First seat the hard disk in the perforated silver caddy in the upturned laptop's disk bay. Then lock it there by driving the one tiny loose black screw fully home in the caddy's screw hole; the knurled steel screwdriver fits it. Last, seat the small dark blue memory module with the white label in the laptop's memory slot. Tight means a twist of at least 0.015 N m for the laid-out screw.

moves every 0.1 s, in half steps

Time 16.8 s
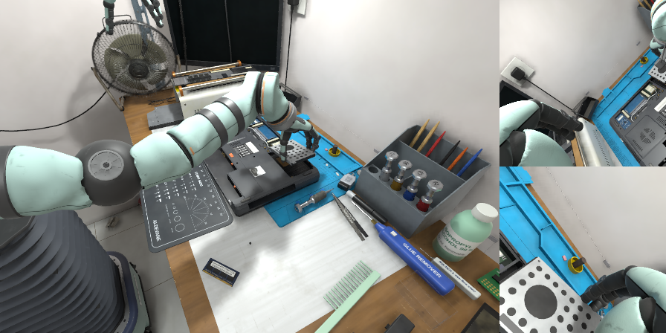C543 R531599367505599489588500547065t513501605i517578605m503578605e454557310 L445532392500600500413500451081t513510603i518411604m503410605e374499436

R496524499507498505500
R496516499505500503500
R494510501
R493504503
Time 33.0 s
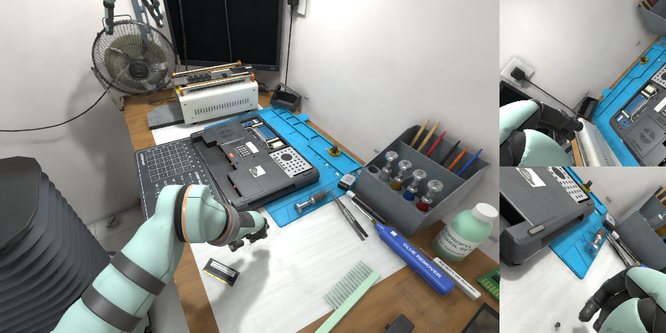C543 R501611315500600500588500547009t514523591i515553592m505537562e437577244 L445532392500600500413500451081t513510603i518411604m503410605e374500436

Rt500501500i500500499
Rt500502499i500497499
Rt500501500i499501500
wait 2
R498500502
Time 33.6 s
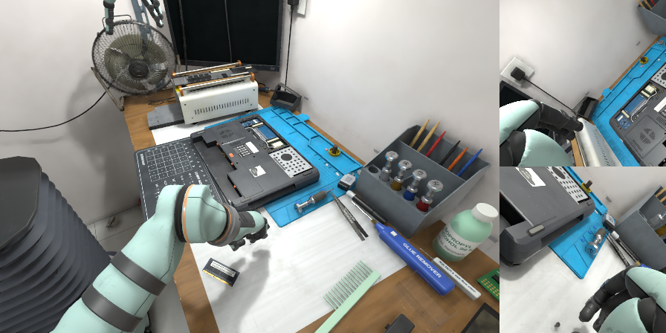C543 R501611315500600500588500547006t515526590i515553591m505537562e437577244 L445532392500600500413500451081t513510603i518411604m503410605e374500436

R501506506
R502512510
R502516510
R502516508
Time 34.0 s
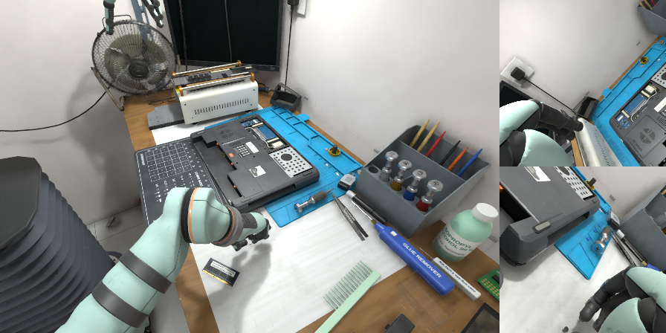C543 R502615316500600500588500547006t515526590i515553591m505537562e437579246 L445532392500600500413500451081t513510603i518411604m503410605e374500436

R501516506
R501512504
R498508500
R496504501
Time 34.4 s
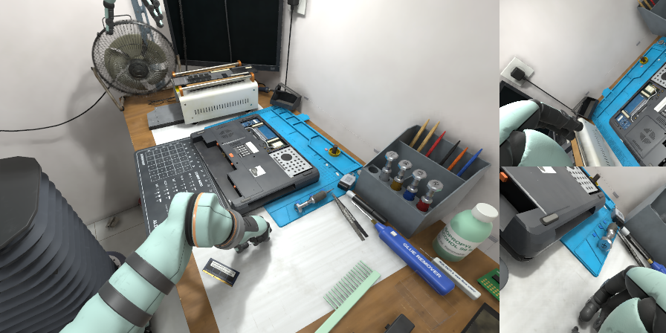C543 R502618317500600500588500547006t515526590i515553591m505537562e436581247 L445532392500600500413500451081t513510603i518411604m503410605e374500436

R496502501
hold
Ri500501501
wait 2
R498496500
R498494500t500502500i500498501
Rt500504500i500496500
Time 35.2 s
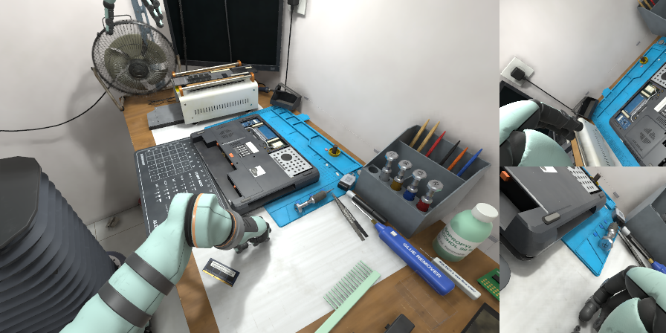C543 R502618317500600500588500547006t515526590i515553592m505537562e436581247 L445532392500600500413500451081t513510603i518411604m503410605e374500436

R498494500t500504500i500495500
Rt500503500i500495500
Rt500503500i501495500
R498496500i501495500
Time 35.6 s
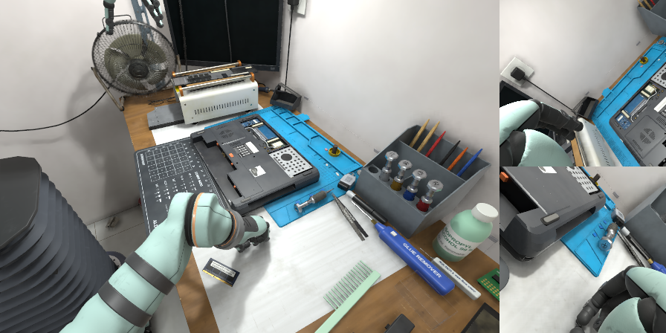C543 R502618317500600500588500547000t515530590i515547592m505537562e436581247 L445532392500600500413500451081t513510603i518411604m503410605e374500436

Rt500503500i501495499
Rt500503500
Rt500499500i500499500
Rt500502498i500497498m500500499
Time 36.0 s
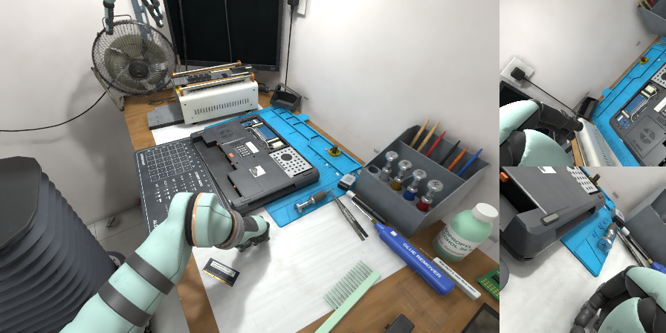C543 R502618317500600500588500547000t515532591i516544592m505537562e436581247 L445532392500600500413500451081t513510603i518411604m503410605e374500436

Rt500503498i500496498m501500497
Rt501504498
Rm500500497
R498494500m500500497
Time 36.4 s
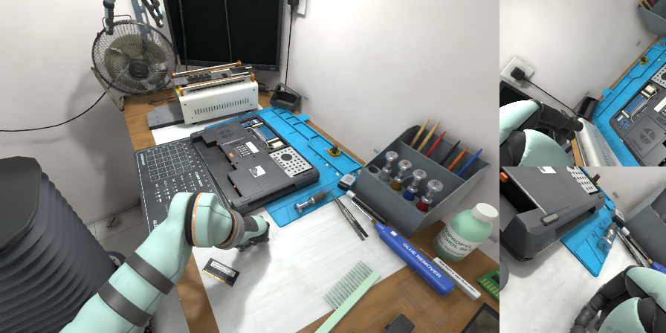C543 R503618317500600500588500547000t515532590i516543592m506537559e436581247 L445532392500600500413500451081t513510603i518411604m503410605e374500436

R498490500
R498482500t500503499i501496498m500500497
R498472500t500503499
R501460506m500500498
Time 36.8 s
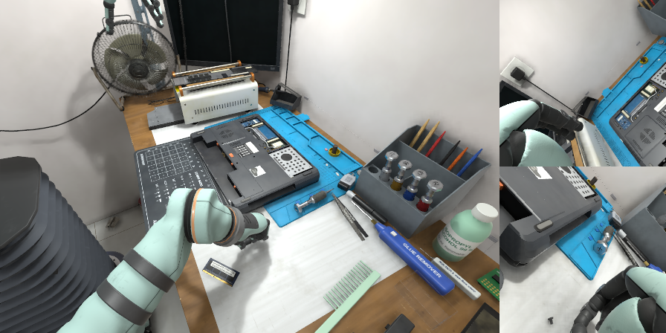C543 R503615317500600500588500547000t515533590i516542591m505537556e437579247 L445532392500600500413500451081t513510603i518411604m503410605e374500436

R507450515m500501498
R516452531
R526460548i500496498
R536472560
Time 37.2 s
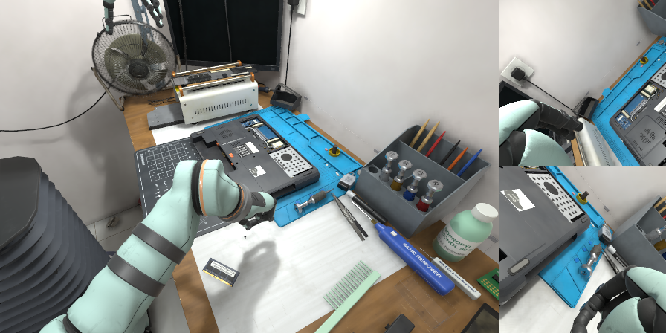C543 R507606323500600500588500547000t515533590i516542591m505538554e443576253 L445532392500600500413500451081t513510603i518411604m503410605e374500436

R542484567t500502500i500498499m500500501
R542492571500502498500m500499502
R543494573
R543496573500500498500m500500502
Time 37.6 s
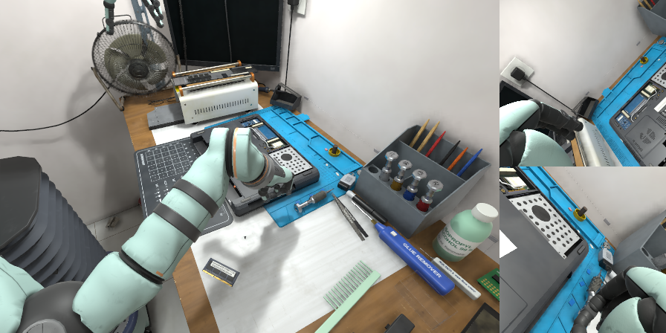C543 R517604339500600500589501546000t515533590i516542592m506537555e450574271 L445532392500600500413500451081t513510603i518411604m503410605e374499436

R543498573
R542502567m500500501
R536504560t500501499
R525506544
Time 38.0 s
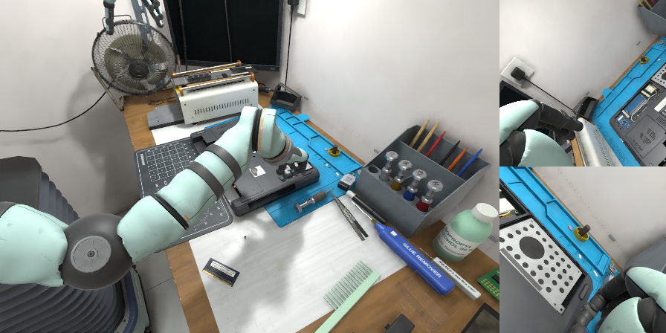C543 R527605354499600499589501546000t515533590i516542592m506537557e454569291 L445532392500600500413500451081t513510603i518411604m503410605e374499436

R514506528
R504502511
R500498500
hold
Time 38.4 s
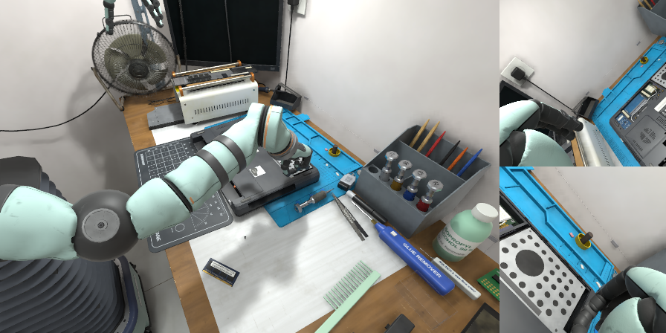C543 R529606358500600499589500546000t514533590i516542592m506537557e454567296 L445532392500600500413500451081t513510603i518411604m503410605e374499436

hold
R490490492
R480482481500504500500
R469478465498514500500t500499500i500502499m500500502
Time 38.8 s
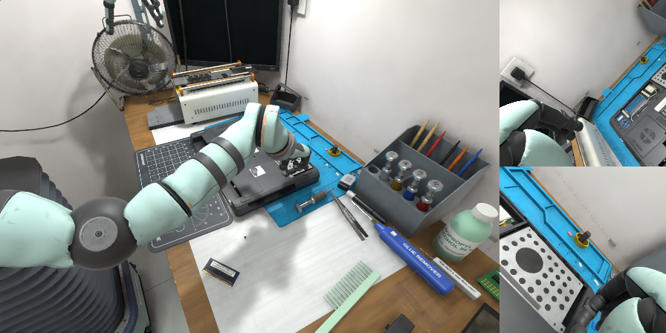C543 R527605356500600499589500545000t514533590i516542592m506537557e454568293 L445532392500600500413500451081t513510603i518411604m503410605e374499436

R459478455496528501500t500495500i499508500m500501503
R453484448492542502500t500492500i499511500m500501503
R451492446490552500500m500501503
R449496447488558500500i499506500
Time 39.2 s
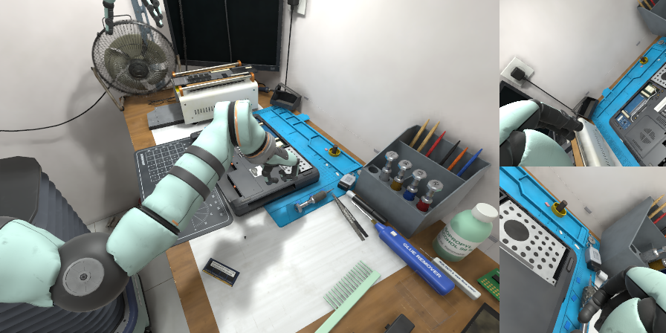C543 R518602345500600495599501517006t514527590i515552591m506538560e452574283 L445532392500600500413500451081t513510603i518411604m503410605e374499436

R449496445488562502500i499502500m500499502
R451498444488562502500
R451498444488560502500
R453506448488554502500
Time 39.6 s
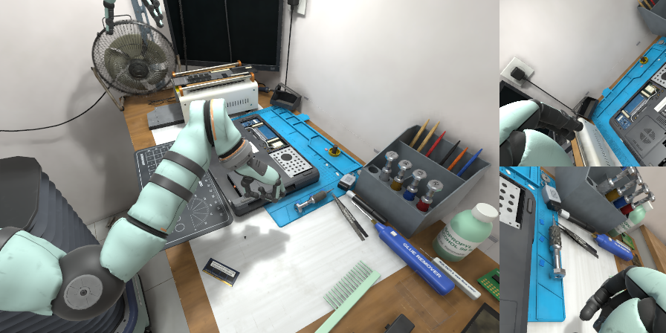C543 R507602332495599489596502471008t514525590i515554592m506537562e447583285 L445532392500600500413500451081t513510603i518411604m503410605e374499436

R456516451488546500500
R461530459490530502500
R467542468494514501500
R477536478496506501500
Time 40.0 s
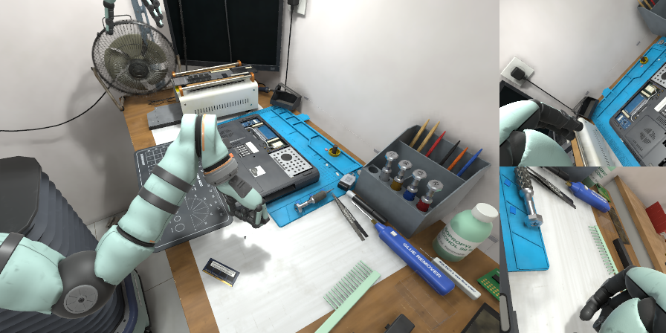C543 R499609323492599486586500450008t514525590i515554592m506537562e438593287 L445532392500600500413500451081t513510603i518411604m503410605e374499436

R485524485
R491512494
hold
hold
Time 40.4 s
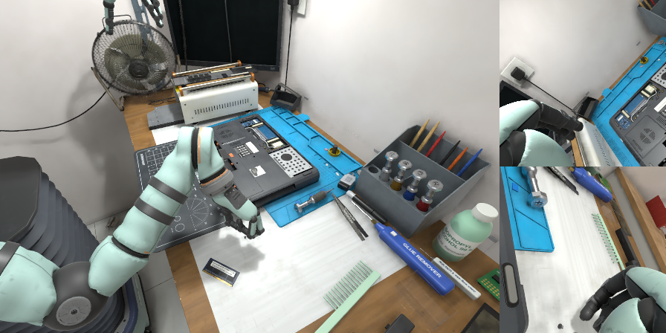C543 R497613321491598485586500449008t514525590i515554592m506537562e436595285 L445532392500600500413500451081t513510603i518411604m503410605e374499436

hold
Re515486485
Re532468467
Re541454457
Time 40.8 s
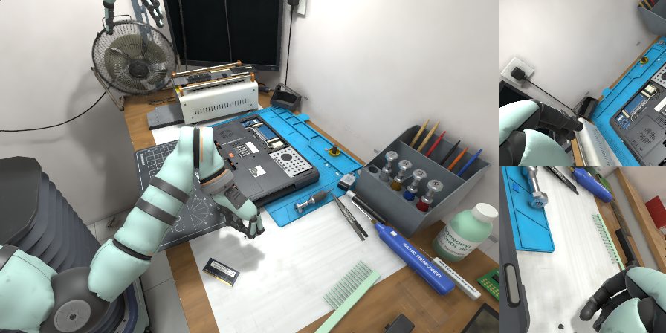C543 R497613321492598485586499449008t514525590i515554592m506537562e439592281 L445532392500600500413500451081t513510603i518411604m503410605e374500436

Re545442457
Re545432461
Re544426465
Re540424474
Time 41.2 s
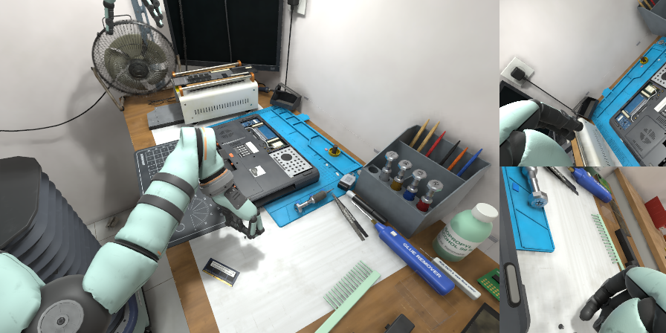C543 R497613321492598484586499449008t514525590i515554592m506537562e448578272 L445532392500600500413500451081t513510603i518411604m503410605e374499436

Re526448487
hold
R498494500
hold
